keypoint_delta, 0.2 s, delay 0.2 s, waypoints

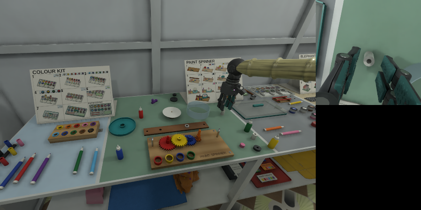R 396 442 679, 0 100 0, -98 0 -18, 38. Base. Camera 1305, 0 54 84, 100 0 0

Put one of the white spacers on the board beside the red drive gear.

R500513498 B500500500
